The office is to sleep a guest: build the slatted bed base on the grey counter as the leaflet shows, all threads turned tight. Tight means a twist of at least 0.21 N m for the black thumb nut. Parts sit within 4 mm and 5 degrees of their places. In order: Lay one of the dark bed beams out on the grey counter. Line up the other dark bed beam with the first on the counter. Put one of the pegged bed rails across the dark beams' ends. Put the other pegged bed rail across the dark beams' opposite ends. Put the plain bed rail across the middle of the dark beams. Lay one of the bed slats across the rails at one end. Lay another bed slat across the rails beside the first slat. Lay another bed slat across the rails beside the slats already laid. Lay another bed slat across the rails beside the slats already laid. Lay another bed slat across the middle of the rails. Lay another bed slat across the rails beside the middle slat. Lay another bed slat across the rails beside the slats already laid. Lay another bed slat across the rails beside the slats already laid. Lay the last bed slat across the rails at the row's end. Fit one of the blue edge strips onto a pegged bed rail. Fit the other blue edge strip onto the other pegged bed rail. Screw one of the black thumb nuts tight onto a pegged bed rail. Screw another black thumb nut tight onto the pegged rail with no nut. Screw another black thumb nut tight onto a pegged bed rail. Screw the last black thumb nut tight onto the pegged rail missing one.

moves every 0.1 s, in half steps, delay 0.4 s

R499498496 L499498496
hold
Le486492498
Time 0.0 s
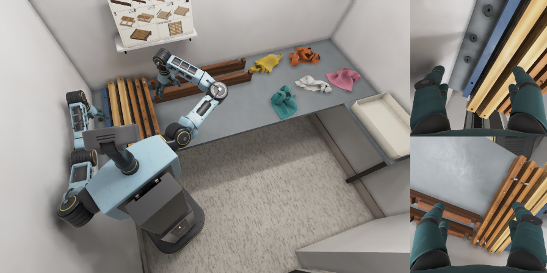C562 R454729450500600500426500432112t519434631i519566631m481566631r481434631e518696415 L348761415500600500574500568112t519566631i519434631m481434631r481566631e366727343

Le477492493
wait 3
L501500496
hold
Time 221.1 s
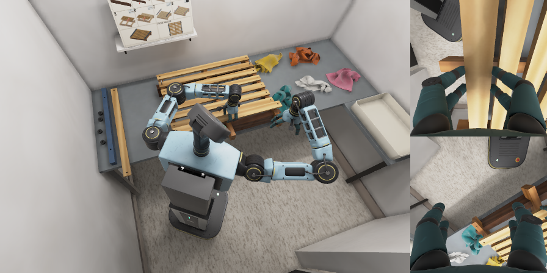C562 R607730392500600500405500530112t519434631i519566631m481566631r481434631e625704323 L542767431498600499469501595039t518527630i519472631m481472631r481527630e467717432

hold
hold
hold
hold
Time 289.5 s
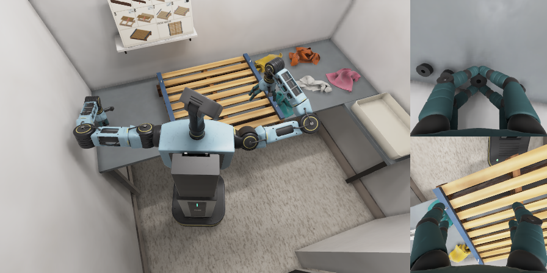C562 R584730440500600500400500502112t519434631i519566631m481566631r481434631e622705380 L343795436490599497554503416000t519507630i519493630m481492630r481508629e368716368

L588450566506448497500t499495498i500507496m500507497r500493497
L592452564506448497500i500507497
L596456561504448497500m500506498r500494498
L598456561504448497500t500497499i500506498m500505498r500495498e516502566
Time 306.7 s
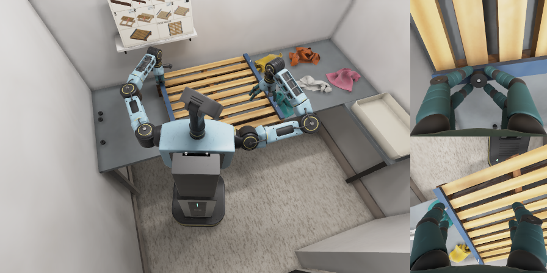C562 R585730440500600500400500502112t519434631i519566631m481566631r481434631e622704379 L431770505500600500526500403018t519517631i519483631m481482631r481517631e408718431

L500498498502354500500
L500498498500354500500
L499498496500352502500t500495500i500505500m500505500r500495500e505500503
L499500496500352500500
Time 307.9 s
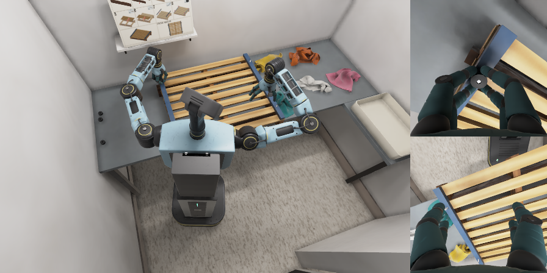C562 R585730440500600500400500502112t519434631i519566631m481566631r481434631e622704379 L431770505500600500565500576003t519510631i519491631m481489631r481510631e408720431

L498496498500590500500i500509496r500489495
L498498498502624500500t499498500i500506498m500506498r500492497e503496504
L498498498502640500500t499499500i500504498m500505498r500494498
L497498496502644500500t499500500i500503499m500504499r500495498
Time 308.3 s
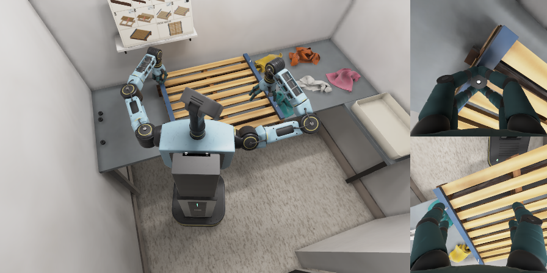C562 R585730440500600500400500502112t519434631i519566631m481566631r481434631e622704379 L431770505500600500565500576000t519505629i519494629m481493629r481508630e408720431

L497498496500646500500t500501500i500502499m500503499r500496498
L499498496500646500500t500501500i500501500m500502500r500497499e503494504
L499498496500646500500t500501500i500499500m500501500r500498499
L499498496500646500500t499502501
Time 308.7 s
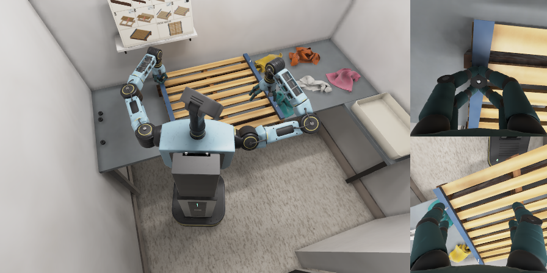C562 R585730440500600500400500502112t519434631i519566631m481566631r481434631e622704379 L431770505500600500596500529000t519505630i519494630m481492630r481508630e408719431

L497498496500646500500m500501500r500498500
L497498496500646500500m500499500
L497498496500646500500r500499500e505498503
L497498496500646500500
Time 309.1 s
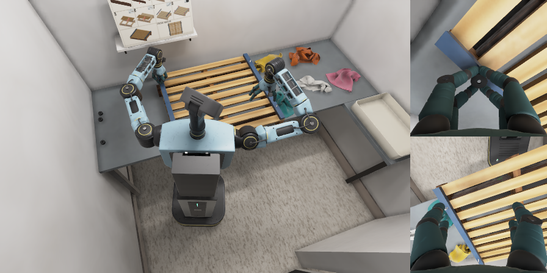C562 R585730440500600500400500502112t519434631i519566631m481566631r481434631e622704379 L431770505500600500587500451000t519506630i519493630m481492630r481509631e408719431

L498500498500646500500i500499500
L498500498500646500500
L498498498500646500500e504494501
L498498498500646500500
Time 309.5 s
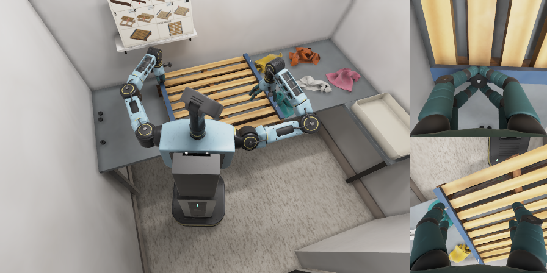C562 R585730440500600500400500502112t519434631i519566631m481566631r481434631e622704379 L431770505500600500524500403000t519507630i519492630m481491631r481509631e407719431

L498498498500646500500
L498498498500646500500
L498498498500646500500
L498498498500646500500e504496501
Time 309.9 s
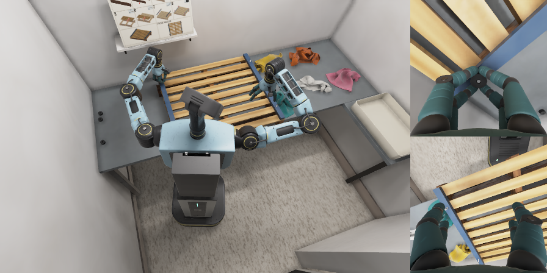C562 R585730440500600500400500502112t519434631i519566631m481566631r481434631e622704379 L431770505500600500455500411000t519507630i519491630m481491630r481509631e408719431

L498498498500646500500
L498498498500646500500
L498498498500646500500
L499498496500646500500
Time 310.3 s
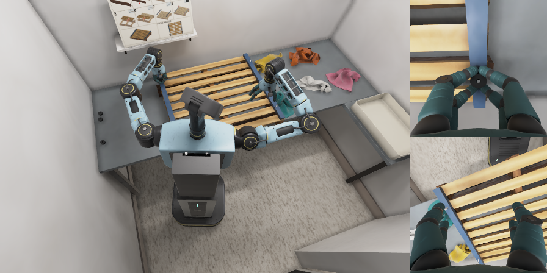C562 R585730440500600500400500501112t519434631i519566631m481566631r481434631e622704379 L431770505500600500402500482000t519507630i519491630m481491631r481509631e408718431

L499498496500646500500i500501500e502496500
L497498496502646500500t500504501i500499501m500498501r500502500
L497498496502640500500t500507501i500495501m500495501r500505500
L497500496500602500500t500509500i500493500m500493500r500507500
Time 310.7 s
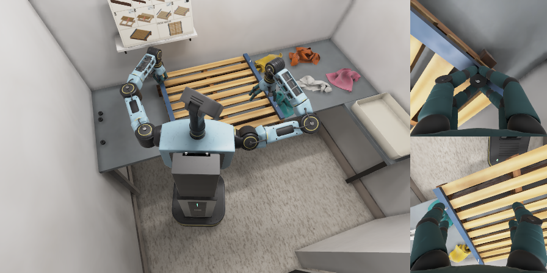C562 R585730440500600500400500502112t519434631i519566631m481566631r481434631e622704379 L431770505500600500419500559001t519507630i519490631m481491631r481509631e408718431

L497500496500550500500i500493500m500492500r500507500
L497500496500476500500t500503500m500493500r500504500
L500500498500416500500i500498500m500497500e504496501
L500500498500378500500
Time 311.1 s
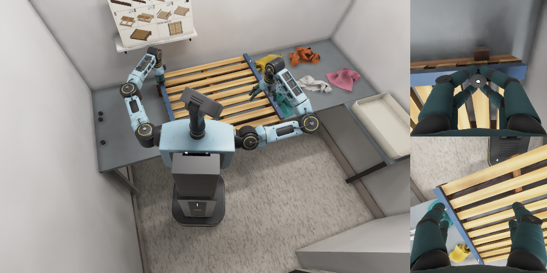C562 R585730440500600500400500502112t519434631i519566631m481566631r481434631e622704379 L431770505500600500487500599005t519511631i519489631m481490631r481511631e408718431

L500498498500362500500m500501500
L499500496500356500500
L499500496500354500500
L499500496500354500500e502500500
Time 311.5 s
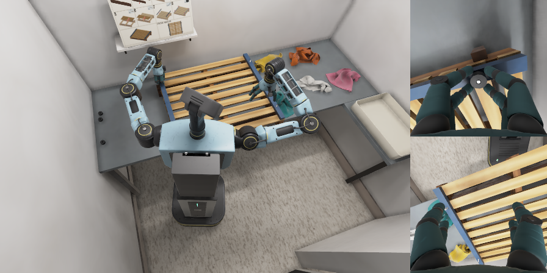C562 R585730440500600500400500502112t519434631i519566631m481566631r481434631e622704379 L431770505500600500492500600018t519517631i519483631m481482631r481517631e408718431

L498498498500354500500
L498498498500354500500
L500498498500354500500
L500500498500354500500e504498501
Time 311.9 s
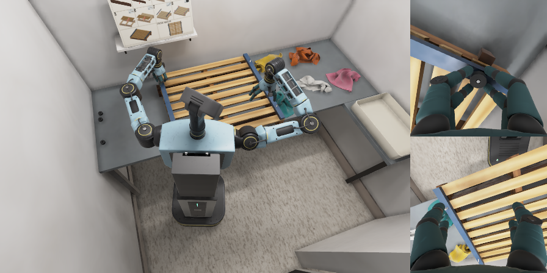C562 R585730440500600500400500501112t519434631i519566631m481566631r481434631e622704379 L431770505500600500424500565018t519517631i519483631m481483631r481517631e408718431

L500498498500354500500
L497498496500354500500
L497498496500354500500
L497500496500354500500
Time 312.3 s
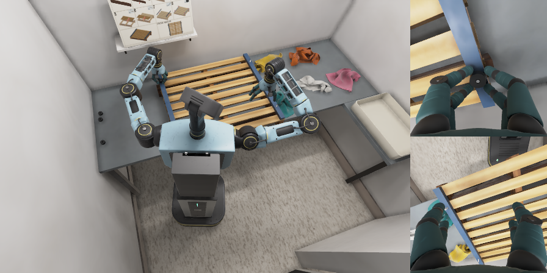C562 R585730440500600500400500502112t519434631i519566631m481566631r481434631e622704379 L431770505500600500401500489018t519517631i519483631m481483631r481517631e408718431

L500500498502354500500
L500500498502352500500e503498504
L500498498502352500500
L497498496500354500500
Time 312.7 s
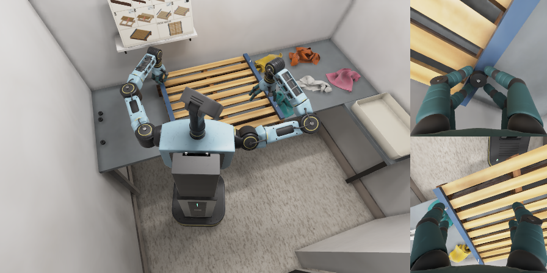C562 R585730440500600500400500502112t519434631i519566631m481566631r481434631e622704379 L431770505500600500440500420018t519517631i519483631m481483631r481517631e408718431

L499498496500354500500
L499500496500354500500
L500500498500354500500e504498501
L498500498500354500500
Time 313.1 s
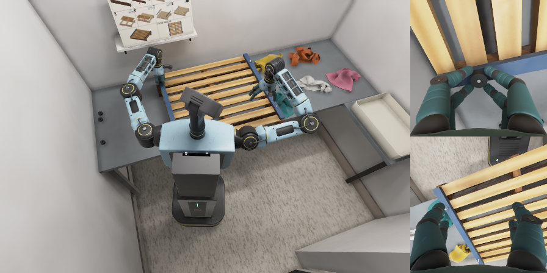C562 R585730440500600500400500502112t519434631i519566631m481566631r481434631e622704379 L431770505500600500517500402018t519517631i519483631m481483631r481517631e408718431

L498498498500354500500
L499498496502354500500
L499498496500354500500t500495500i500505500m500505500r500495500
L499500496500354500500
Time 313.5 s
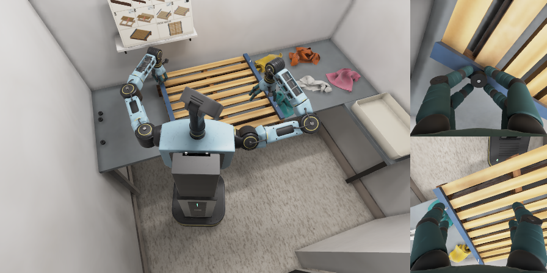C562 R585730440500600500400500502112t519434631i519566631m481566631r481434631e622704379 L431770505500600500584500445018t519517631i519483631m481483631r481517631e408719431

L500500498500360500500t500495500i500505500m500505500r500495500e504498501
L500500498500398500500t500499500i500501500m500501500r500499500
Lt500493497i500510496m500509496r500490496
Lt500487493i500520490m500520490r500480490
